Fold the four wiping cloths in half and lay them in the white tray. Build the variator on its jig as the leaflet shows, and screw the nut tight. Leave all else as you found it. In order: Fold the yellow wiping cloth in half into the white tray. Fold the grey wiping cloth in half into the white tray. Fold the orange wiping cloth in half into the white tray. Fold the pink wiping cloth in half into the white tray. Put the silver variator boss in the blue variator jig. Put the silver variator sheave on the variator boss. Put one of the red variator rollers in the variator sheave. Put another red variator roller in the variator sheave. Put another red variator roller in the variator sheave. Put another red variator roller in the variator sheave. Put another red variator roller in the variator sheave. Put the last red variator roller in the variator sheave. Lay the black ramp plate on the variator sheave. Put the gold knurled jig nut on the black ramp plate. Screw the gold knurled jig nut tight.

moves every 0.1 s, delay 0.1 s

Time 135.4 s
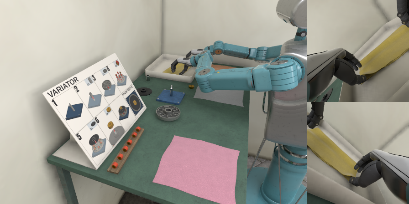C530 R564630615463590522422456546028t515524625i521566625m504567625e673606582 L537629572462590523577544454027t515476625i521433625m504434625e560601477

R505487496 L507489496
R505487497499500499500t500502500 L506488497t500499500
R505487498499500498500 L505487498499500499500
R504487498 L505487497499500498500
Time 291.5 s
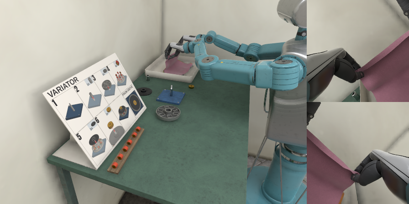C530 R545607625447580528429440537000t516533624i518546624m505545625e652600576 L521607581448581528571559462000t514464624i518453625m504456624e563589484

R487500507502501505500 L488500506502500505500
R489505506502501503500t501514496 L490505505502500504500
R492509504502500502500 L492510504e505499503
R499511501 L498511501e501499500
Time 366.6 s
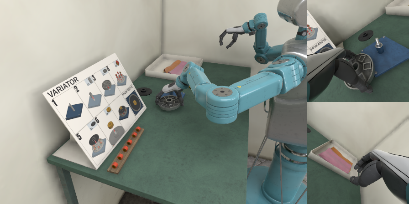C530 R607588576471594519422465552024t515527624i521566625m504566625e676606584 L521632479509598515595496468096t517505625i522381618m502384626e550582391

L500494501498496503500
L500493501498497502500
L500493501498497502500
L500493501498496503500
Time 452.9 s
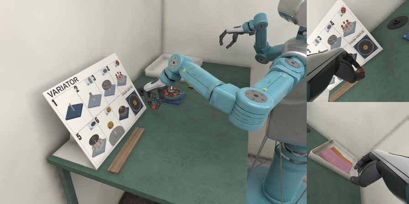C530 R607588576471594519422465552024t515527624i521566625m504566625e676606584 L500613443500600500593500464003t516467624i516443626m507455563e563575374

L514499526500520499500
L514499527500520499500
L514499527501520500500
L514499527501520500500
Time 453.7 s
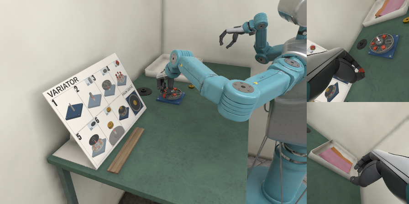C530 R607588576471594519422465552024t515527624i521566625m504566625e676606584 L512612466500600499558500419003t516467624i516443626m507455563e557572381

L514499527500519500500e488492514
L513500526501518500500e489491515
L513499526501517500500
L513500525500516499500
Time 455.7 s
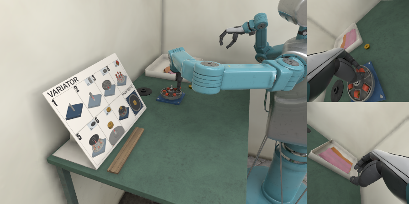C530 R607588576471594519422465552024t515527624i521566625m504566625e676606584 L532622503500600500486500401003t516467624i516443626m507455563e542568411

hold
L500500500
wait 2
L500501499
L499502498
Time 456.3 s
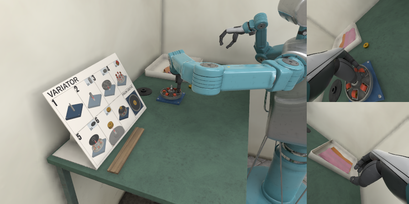C530 R607588576471594519422465552024t515527624i521566625m504566625e676606584 L532624503500600500486500401003t516467624i516443626m507455563e542569410

L499503499
L499503500
L500503500
L500503500
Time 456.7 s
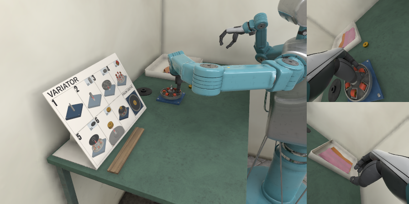C530 R607588576471594519422465552024t515527624i521566625m504566625e676606584 L531625503500600500486500401003t516467624i516443626m507455563e542569410

L500503500
L500504500
L500504500
L500504500
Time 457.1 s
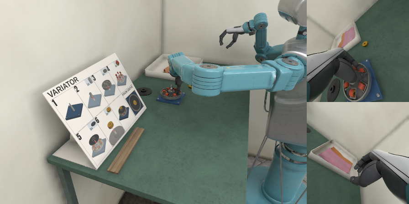C530 R607588576471594519422465552024t515527624i521566625m504566625e676606584 L531627503500600500486500401003t516467624i516443626m507455563e542570410

hold
L500500500
hold
hold
hold
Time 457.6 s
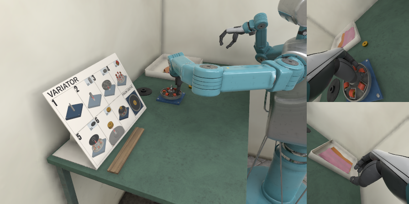C530 R607588576471594519422465552024t515527624i521566625m504566625e676606584 L531627503500600500486500401003t516467624i516443625m507455563e542570410

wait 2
Lt502493498i501507498
Lt500498500i500502500
Lt500501500i500499500
Lt500502500i500499500
Li500498499
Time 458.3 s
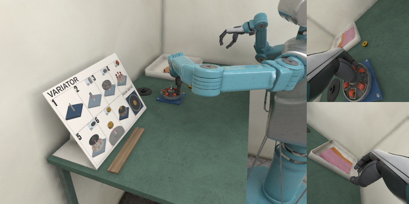C530 R607588576471594519422465552024t515527624i521566625m504566625e676606584 L531627503500600500486500401004t516468625i516442626m507455563e542570410

Lt500502500i500497500
Lt500505500i499493500m500500502
Lt500504500m500503504
Lt499501500m500501507
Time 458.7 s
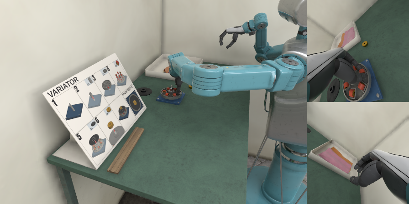C530 R607588576471594519422465552024t515527624i521566625m504566625e676606584 L531627503500600500486500401009t516471624i516439626m507455563e542570410

Lm500500504
L500498499m500500503
L500495499t500499500m500500502
L500490500
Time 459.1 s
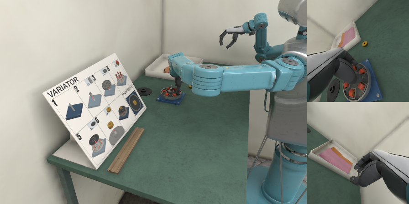C530 R607588576471594519422465552024t515527624i521566625m504566625e676606584 L531627503500600500486500401012t515472624i515434626m507457569e542570410

L500485501m500500502
L499481501500498500500m499500502
L497478501500496500500m499500502
L494478502500493499500m500500502
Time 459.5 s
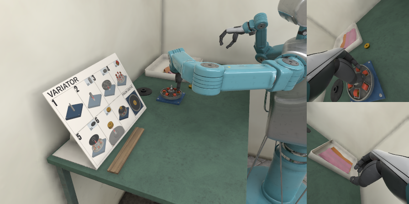C530 R607588576471594519422465552024t515527624i521566625m504566625e676606584 L531621503500600500487500401011t515472624i515434626m507457571e542568410

L486481505500489499500m500500502
L479486508500486500500
L475493509500485501500m500499501
L473499510500485501500m500499501e498493512
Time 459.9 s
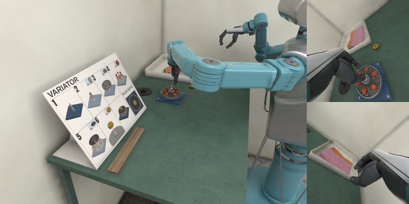C530 R607588576471594519422465552024t515527624i521566625m504566625e676606584 L526613505500600500502500400011t515472624i515434626m506457573e542565412

L471501511500484500500
L471501512500483500500
L470502512500484501500
L470503512500484501500
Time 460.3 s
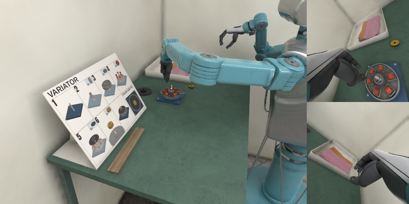C530 R607588576471594519422465552024t515527624i521566625m504566625e676606584 L514613510501600500526499403011t515472624i515434626m506456574e541563418

L469504512501483500500
L469507512501482500500
L469510513500481501500e499498527
L471513513500482501500
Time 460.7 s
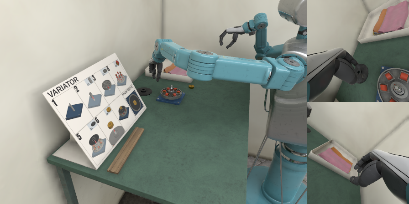C530 R607588576471594519422465552024t515527624i521566625m504566625e676606584 L501614515501600500549500413011t515472624i515434626m506456574e540564427

L474513512500484501500
L478515509500487501500
L483515507500490501500
L488514505500493501500
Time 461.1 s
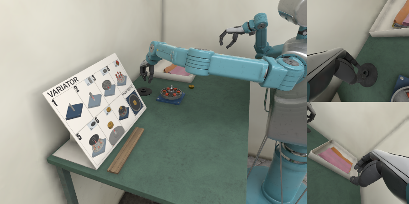C530 R607588576471594519422465552024t515527624i521566625m504566625e676606584 L490620520501600500568500427011t515472624i515434626m506456574e540565439

L492514503500496501500
L495513502500498500500
L498508501500499500500
L499502501
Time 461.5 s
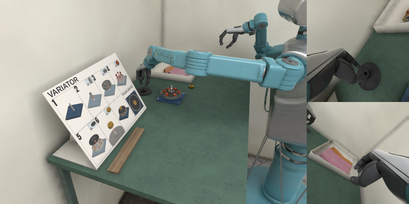C530 R607588576471594519422465552024t515527624i521566625m504566625e676606584 L486626522500600500573500432011t515472624i515434626m506456574e540568444

L500500500
hold
hold
Lt500506501i500492501m500500506
Lt500519502i501479502m499495525
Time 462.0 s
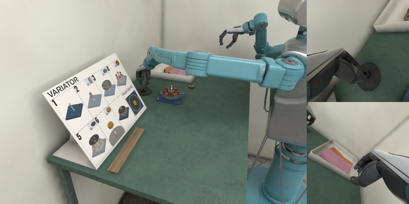C530 R607588576471594519422465552024t515527624i521566625m504566625e676606584 L485627522500600500573500432011t515472624i515434626m506456574e540569444

Lt500532501i501471501m497471545
Lt500534498i505471498m496448543
Lt500524496i505479496m498449526
Lm502466508
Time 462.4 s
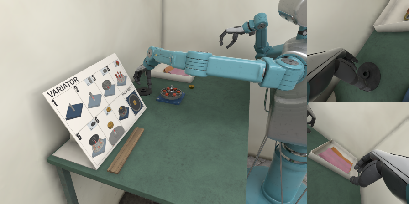C530 R607588576471594519422465552024t515527624i521566625m504566625e676606584 L485627522500600500573500432078t515505625i518402626m502422623e540569444

Lm502481500
hold
hold
hold
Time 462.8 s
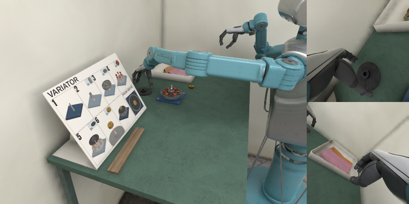C530 R607588576471594519422465552024t515527624i521566625m504566625e676606584 L485627522500600500573500432096t515512623i521397625m504395625e540569444

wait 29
L500501500t500490502i500505501m500506501
L500503500t500484501i500511500m500511500
L499505501t500484501i500511500m500512500
L499506501t500488500m500511500
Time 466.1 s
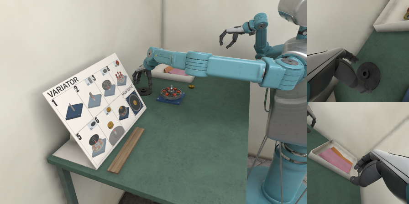C530 R607588576471594519422465552024t515527624i521566625m504566625e676606584 L485627522500600500573500432082t515501624i520405627m504402625e540569444

L500505501t500489500i501507499m500512500
L500504500t500486500i501511500m500512500
L500504500i500513500m500512500
L500505500t500496500i500512500m500511500
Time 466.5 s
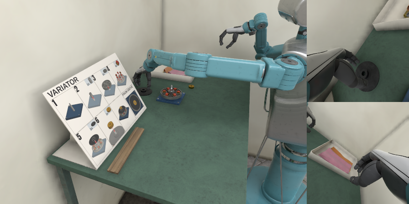C530 R607588576471594519422465552024t515527624i521566625m504566625e676606584 L485630522500600500573500432055t515486624i521416625m504416625e541570445

L500504500t500498500i500505500m500505500
L500504500t500502500i500501500m499500500
L500504500t500496500i500502500m500501500
L500504500t501500500i500502500m500502500
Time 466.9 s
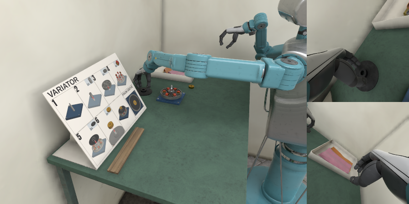C530 R607588576471594519422465552024t515527624i521566625m504566625e676606584 L485631522500600500573500432046t515483624i521423625m504422625e540571445

L500503500t500498500m500501500
L500503500t500494499i500504499m500503499
L500503500t500498500i500501500m500501500
Lt500501500
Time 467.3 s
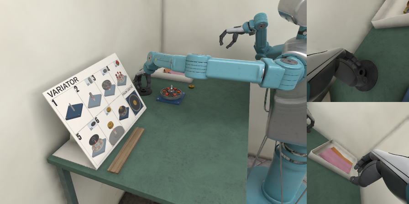C530 R607588576471594519422465552024t515527624i521566625m504566625e676606584 L485633522500600500573500432039t515479624i521427625m504425625e540572445

L500502500t500503500
L500502500t500502500i500499500
L500502500
L500502500
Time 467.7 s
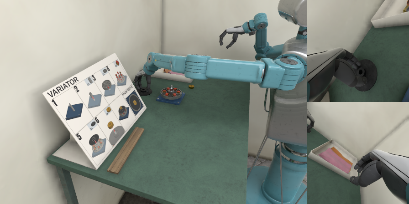C530 R607588576471594519422465552024t515527624i521566625m504566625e676606584 L485634522500600500573500432041t515481624i521426625m504425625e541572445

L500502500
L500502500
hold
L500502500
hold
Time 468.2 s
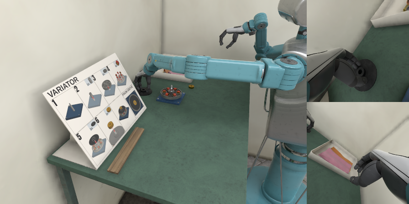C530 R607588576471594519422465552024t515527624i521566625m504566625e676606584 L485634522500600500573500432041t515481624i521425625m504425625e541573445

hold
L500500500
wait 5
L500501500501500501500
hold
L501501500502500502500
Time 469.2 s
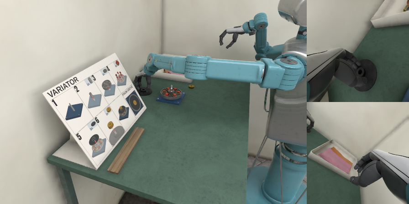C530 R607588576471594519422465552024t515527624i521566625m504566625e676606584 L485634522499600501573501432041t515481624i521425625m504425625e540573445

L501502500502500502500
hold
hold
L499503500499500499500
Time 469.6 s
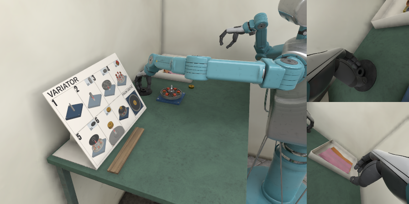C530 R607588576471594519422465552024t515527624i521566625m504566625e676606584 L485634522497600503573504432041t514481624i521425625m504425625e540572443

L498504500497499498500t501500501
hold
hold
Lt501499500
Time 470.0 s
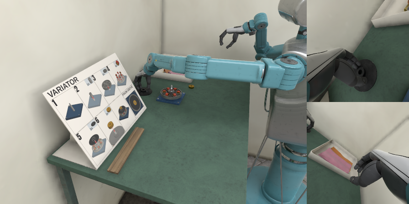C530 R607588576471594519422465552024t515527624i521566625m504566625e676606584 L485634522499600500574500433041t515481625i521425625m504425625e541573445

hold
Lt500496500i500502500m500503500
Lt500494500i500504500m500505500
Li500504500m500505500
Lt500494499i500504500m500505500
Lt500493499i500504500m500505500
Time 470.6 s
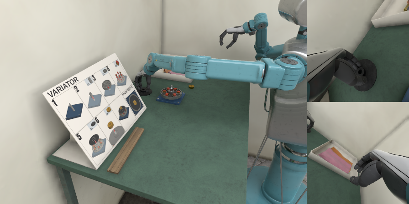C530 R607588576471594519422465552024t515527624i521566625m504566625e676606584 L485634522500600500574500433035t515479625i521429625m504430625e541573445

Li500504500m500505500
Lt500495500i500504500m500505500
Lt500496500i500504500m500505500
Lt500495500i500504500m500501500
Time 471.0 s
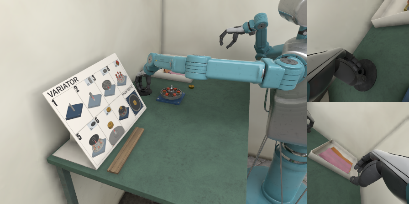C530 R607588576471594519422465552024t515527624i521566625m504566625e676606584 L485634522499600500574500433027t515476625i521434625m504435626e541573445

Lt500499499i500504500
Lt501495499i500501500m500502499
Lt501489497i500504498m500505498
Lt501483496i499508497m500507498
Lt501482496i499509497
Lt501484496
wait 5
L499501499
L499499499
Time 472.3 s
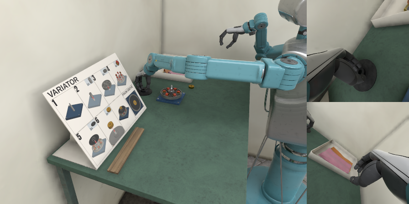C530 R607588576471594519422465552024t515527624i521566625m504566625e676606584 L485634522499600500574501433023t515474624i521436625m504436625e541573445

L499496499
L499494499500501500500t500487497i500507498
L500493501t500489498i500506499m500505498
L500493501i500505499
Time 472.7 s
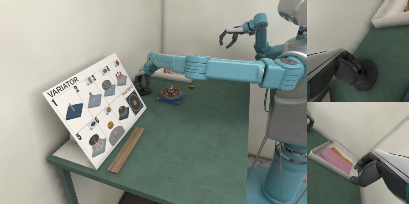C530 R607588576471594519422465552024t515527624i521566625m504566625e676606584 L485633522499600500573500432023t515474624i521436625m504436626e540572445

hold
L500497500t500487497i500507498m501506498
Lt500485496i500508497m501506497
Lt501484496
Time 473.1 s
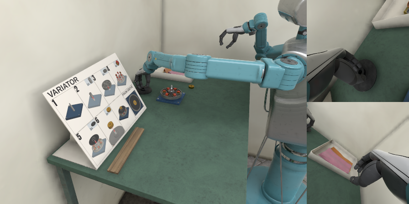C530 R607588576471594519422465552024t515527624i521566625m504566625e676606584 L485632522499600500573500432023t515474624i521436625m504436626e540572445

Lm500507497
hold
hold
hold
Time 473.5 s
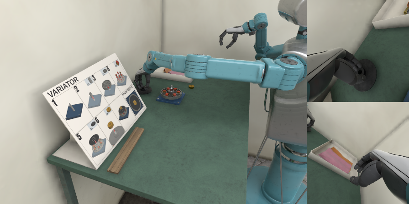C530 R607588576471594519422465552024t515527624i521566625m504566625e676606584 L485632522499600500573500432022t514474624i522436625m504436625e540572445

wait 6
L501494500
L501488500
L502484499
L504482498
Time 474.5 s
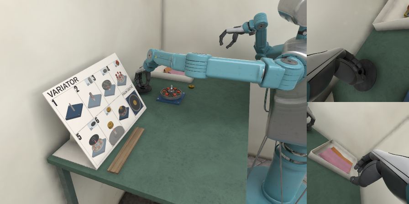C530 R607588576471594519422465552024t515527624i521566625m504566625e676606584 L485628522499600500573501432022t514474624i522436625m504436625e540570444

L507479496
L511478494
L515479493
L518482492e500485484
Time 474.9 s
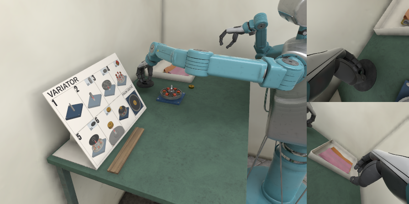C530 R607588576471594519422465552024t515527624i521566625m504566625e676606584 L489620520499600500573501432022t514474624i522436625m504436625e540566440

L522484490499500500500e501485481
L525486489498500501500e501487482
L526490489498500501500e502489481
L526493489498500501500
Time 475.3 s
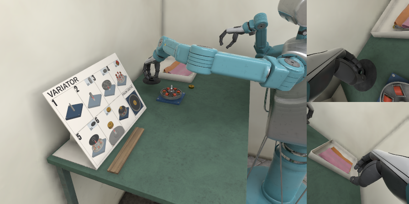C530 R607588576471594519422465552024t515527624i521566625m504566625e676606584 L498614516498600498573501432022t515474624i522436625m504436625e540560432

L526496488
L526497488
L526498488
L525499489
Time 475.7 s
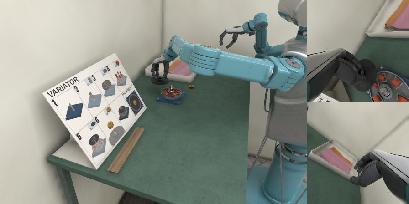C530 R607588576471594519422465552024t515527624i521566625m504566625e676606584 L509612510497600497573501432022t514474624i522436625m504436625e541558424

L522500490
L519500492
L517501493
L515502494
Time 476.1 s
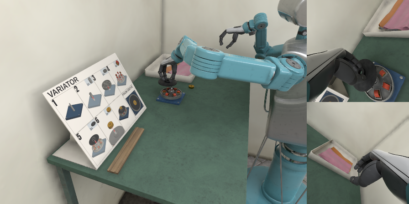C530 R607588576471594519422465552024t515527624i521566625m504566625e676606584 L518612506497600497573500432022t514474624i522436625m504436625e542558418

L511503496
L507503498
L503502499
hold
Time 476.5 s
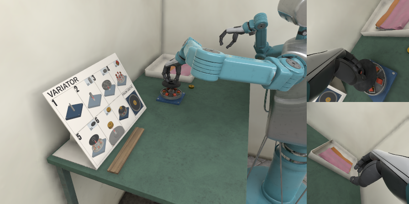C530 R607588576471594519422465552024t515527624i521566625m504566625e676606584 L522614505497600497573500432022t515474624i522436625m504436625e542559416

hold
L500500500
L500502500500500499500
L500503500e500499500
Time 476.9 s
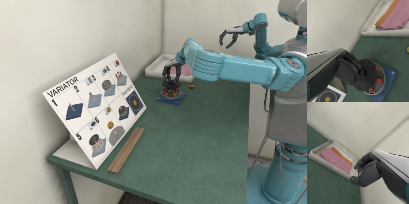C530 R607588576471594519422465552024t515527624i521566625m504566625e676606584 L523614505497600497573500432022t514474624i522436625m504436625e542559416

L500503499500500499500e501497499
L501504500
L501504500
L500506500
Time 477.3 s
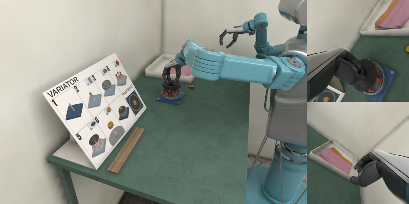C530 R607587576471594519422465551024t515527624i521566625m504566625e677606584 L523616504498600497573499432022t515474624i522436625m504436625e542558416

L499505500
L500505499
L500504500
L500504500
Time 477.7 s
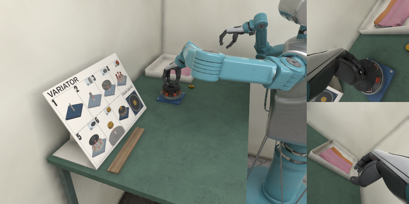C530 R607588576471594519422465552024t515527624i521566625m504566625e677606584 L523619504499600497573499432022t514474624i522436625m504436625e542560416

L500503500
L501503500
L500503500
L500504500
